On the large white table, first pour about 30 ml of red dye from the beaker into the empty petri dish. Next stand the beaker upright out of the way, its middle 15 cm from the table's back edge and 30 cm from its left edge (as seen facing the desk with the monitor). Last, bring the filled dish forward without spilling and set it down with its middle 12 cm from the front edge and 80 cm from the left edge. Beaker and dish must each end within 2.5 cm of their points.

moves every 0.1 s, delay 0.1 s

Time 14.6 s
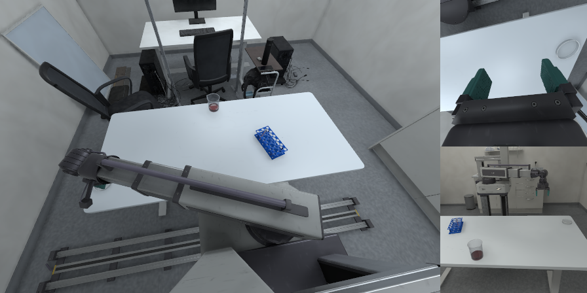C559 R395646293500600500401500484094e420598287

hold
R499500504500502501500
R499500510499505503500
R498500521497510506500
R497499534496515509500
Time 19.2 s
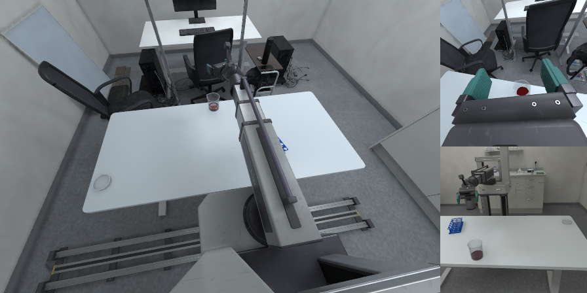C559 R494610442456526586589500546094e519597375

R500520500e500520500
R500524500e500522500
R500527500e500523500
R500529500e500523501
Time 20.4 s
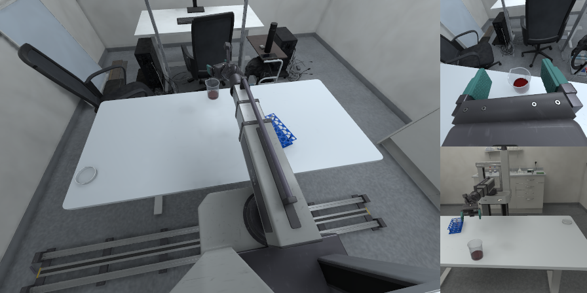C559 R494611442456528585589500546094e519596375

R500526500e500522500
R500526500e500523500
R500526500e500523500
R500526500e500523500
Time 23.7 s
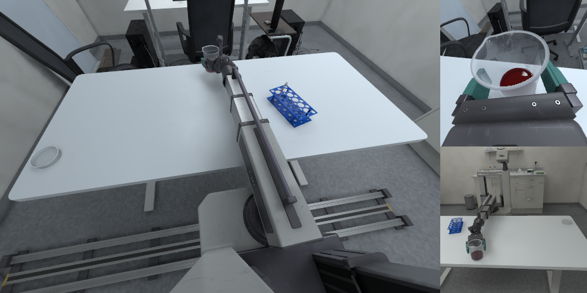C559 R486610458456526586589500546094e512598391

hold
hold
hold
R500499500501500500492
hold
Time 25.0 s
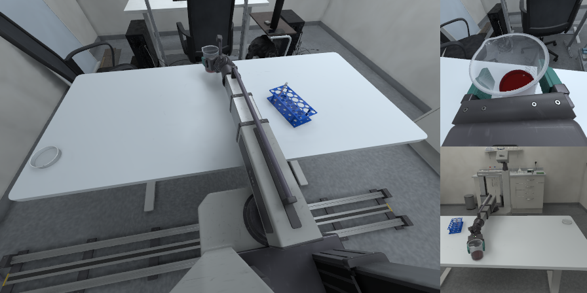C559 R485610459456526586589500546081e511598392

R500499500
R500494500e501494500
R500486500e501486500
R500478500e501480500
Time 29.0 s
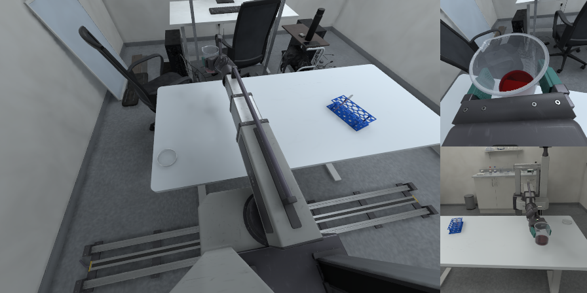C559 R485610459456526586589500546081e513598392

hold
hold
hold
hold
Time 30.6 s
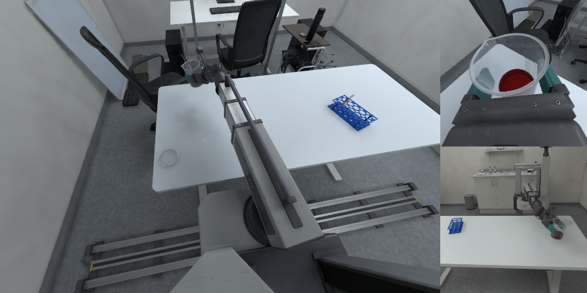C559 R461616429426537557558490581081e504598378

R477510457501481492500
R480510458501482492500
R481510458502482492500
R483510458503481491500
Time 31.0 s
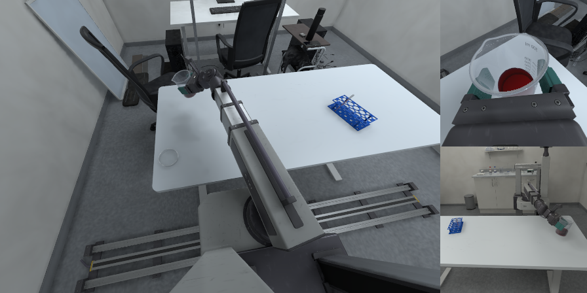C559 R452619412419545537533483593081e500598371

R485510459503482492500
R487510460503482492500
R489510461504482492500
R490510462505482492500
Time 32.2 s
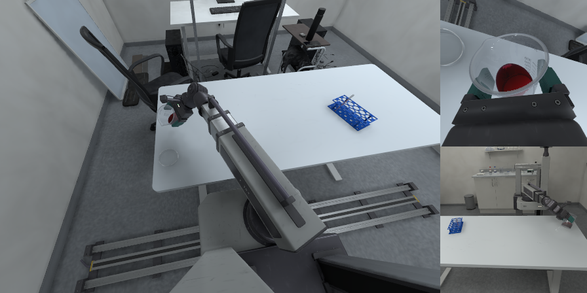C559 R440631366427568491453461579081e488598349

R497507473509483496500
R496506474510483496500
R496506476510483497500
R496505477509483498500
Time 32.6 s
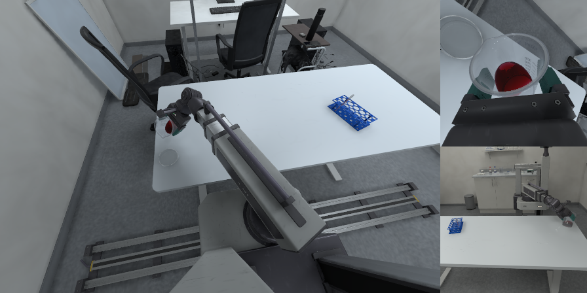C559 R439634354435574483433455559081e485598342

R496505479509484498500
R496504482509486499500
R496503485508488499500
R497502489505491500500
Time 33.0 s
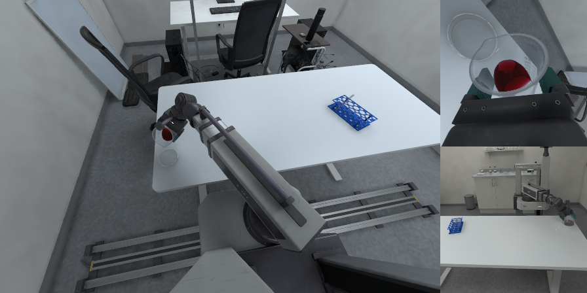C559 R437635346440578480422449536081e481598336

R498501493503494500500
hold
hold
hold
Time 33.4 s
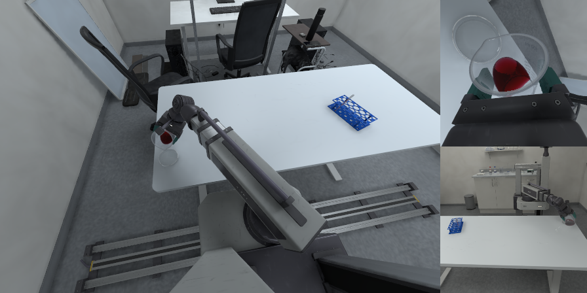C559 R436636343442579478419448528081e480598334

hold
hold
hold
hold
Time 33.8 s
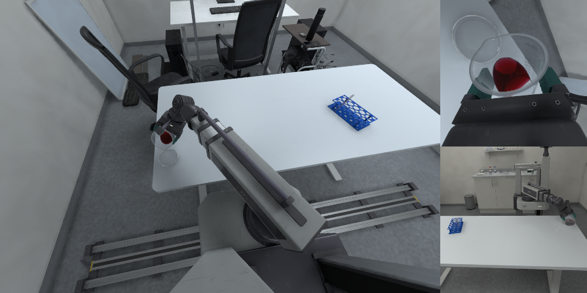C559 R436636343442579478419448529081e480598334

hold
hold
hold
R500501500503500500500
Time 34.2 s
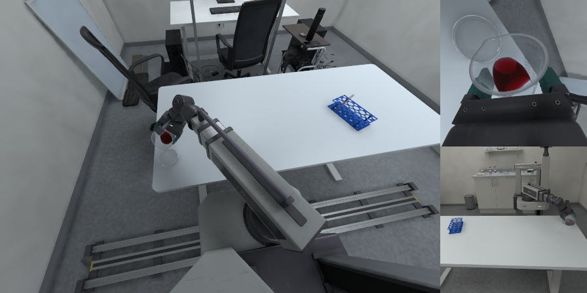C559 R436636343442579478419448529081e480598334

R500501500505500500500
R500501499507500500500
R500501499508500500500
R501501499509500501500
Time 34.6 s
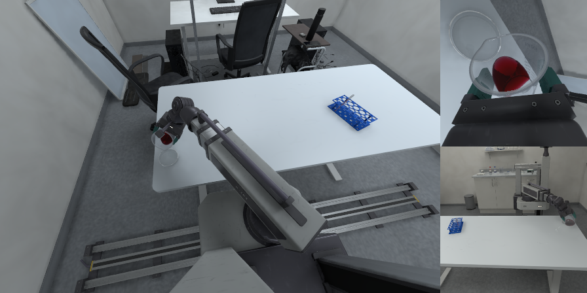C559 R436637343442580485419446524081e480598332

R501501498508500501500
R500501498508500500500
R500501499507500500500
R500501499505500500500
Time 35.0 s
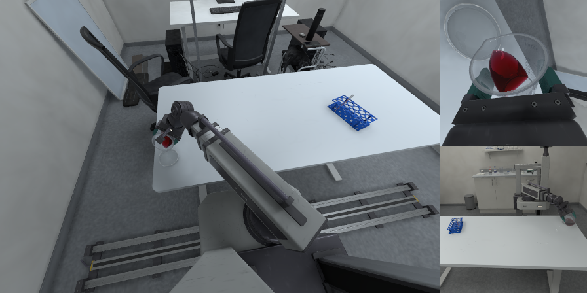C559 R436637342442581494420443518081e481598327

R500500499504500501500
R500500499504500501500
R500500499503500500500
R500500499503500500500
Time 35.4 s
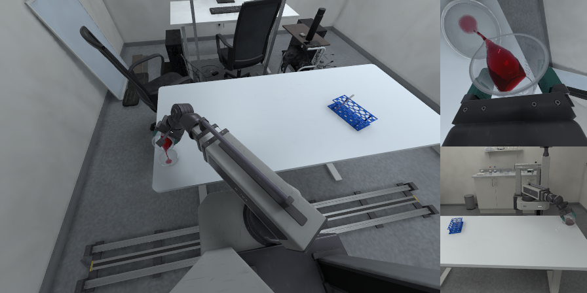C559 R436637342441581499420442514081e481598324

hold
hold
hold
hold
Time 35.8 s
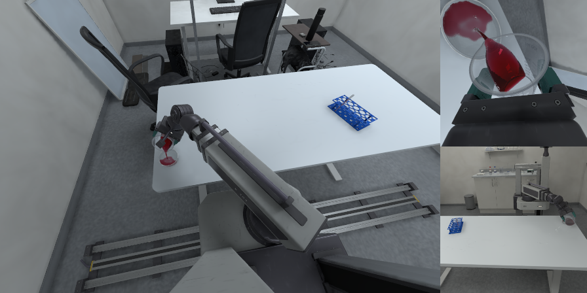C559 R436637342441581501420441513081e482598323

hold
hold
hold
R500500500501500500500
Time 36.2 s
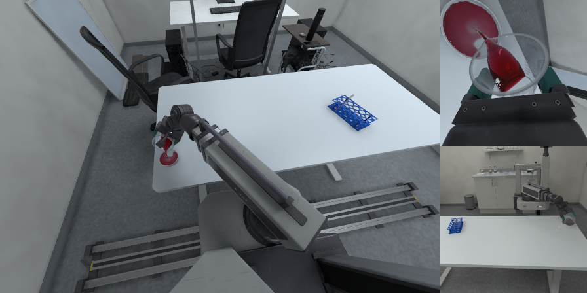C559 R436637342441581501420441513081e482598323

hold
hold
hold
hold
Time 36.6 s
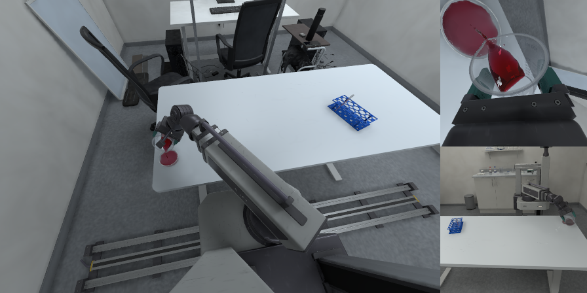C559 R436637342441581501420441513081e482598322

hold
R500500500498500500500
R500500500497500500500
R500500501495500500500
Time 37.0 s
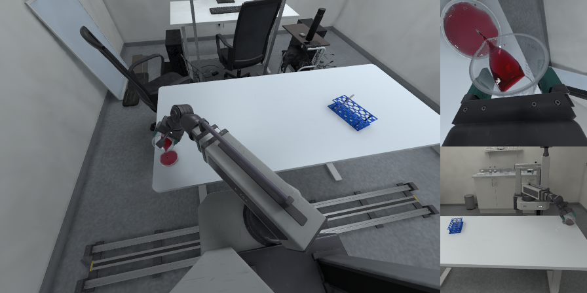C559 R436637342441581500420442514081e482598323

R500500502492500500500
R500499503490500500500
R500499503488500499500
R500498502489500499500
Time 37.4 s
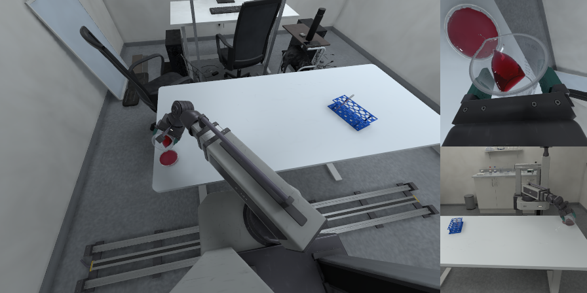C559 R436637343441580492420443519081e481598327

R500498501490500500500
R500498501493500500500
R500499501495500500500
hold
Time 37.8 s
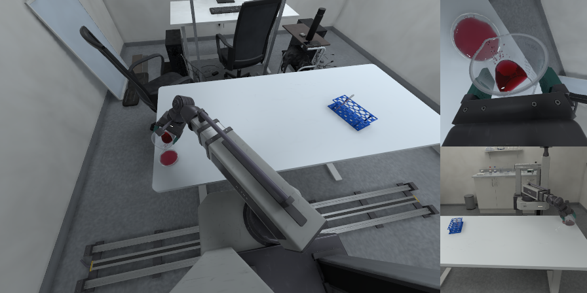C559 R436636343442579480419447528081e480598333

hold
hold
hold
hold
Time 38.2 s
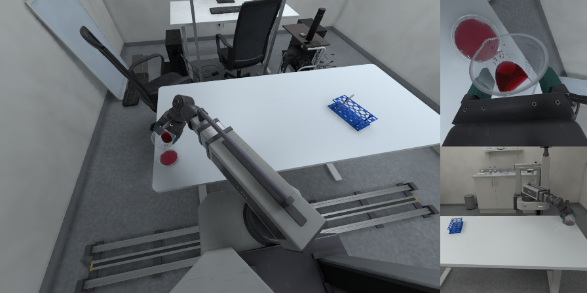C559 R436636343442578479420448528081e480598334

R501500501
R504499505498502499500
R508499510496504499500
R513497519492506500500
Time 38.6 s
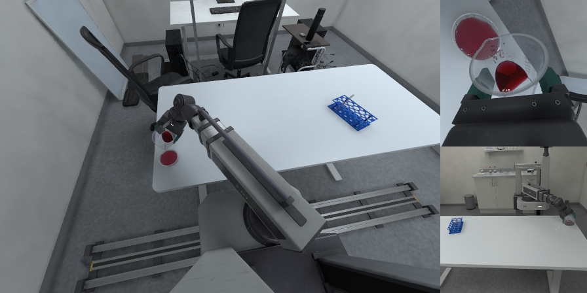C559 R437636345442578478420449531081e480598335

R518496527489508501500
R521494534487510501500
R522493538486512501500
R522491541485512502500
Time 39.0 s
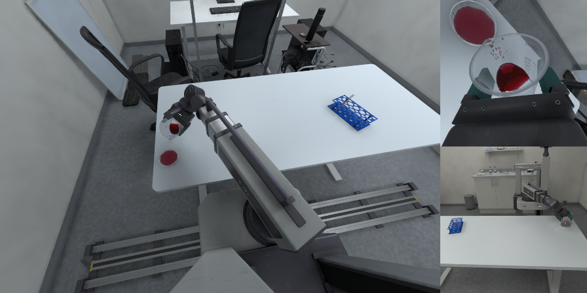C559 R445634357438574473425455549081e486598346

R521490541485512503500
R520489542485512504500
R519488543486512504500
R519487546486512505500
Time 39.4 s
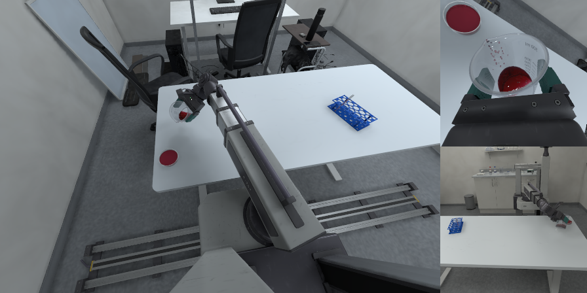C559 R454629374430565470437465570081e496598363

R519486547486513506500
R518485547486512506500
R518484549486512507500
R518484551487512508500
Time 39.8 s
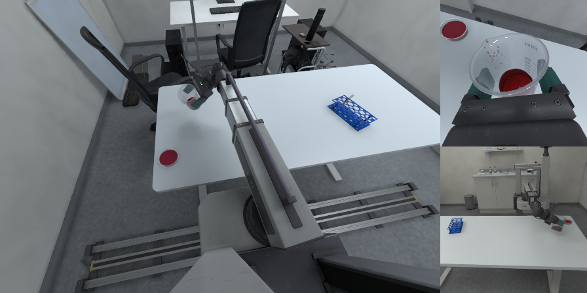C559 R462623395420553471454478586081e505598382

R518483551488512508500
R518483552488512508500
R518483551489511508500
R517484547490511508500
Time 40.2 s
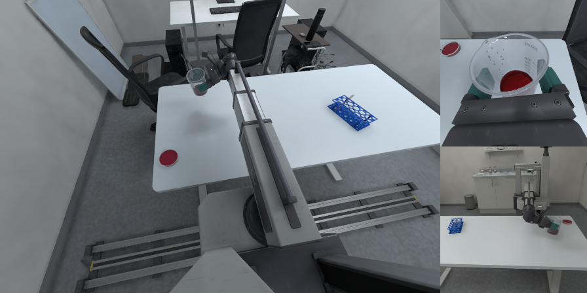C559 R470616416411538477471490595081e515598401

R515485542492510508500
R511489530495507506500
R507493519497504504500
R503496509498502502500
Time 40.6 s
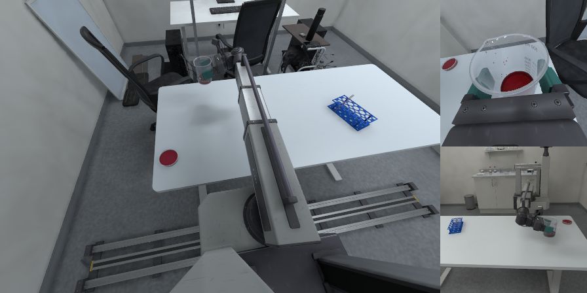C559 R475611432405527484483498599081e523598414

hold
hold
hold
hold
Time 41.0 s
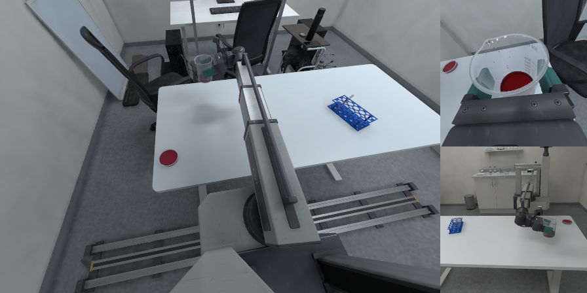C559 R476610434405526485484500599081e524598416

R500501500
R500504500e500505500
R500510500e500511500
R500518500e500517500
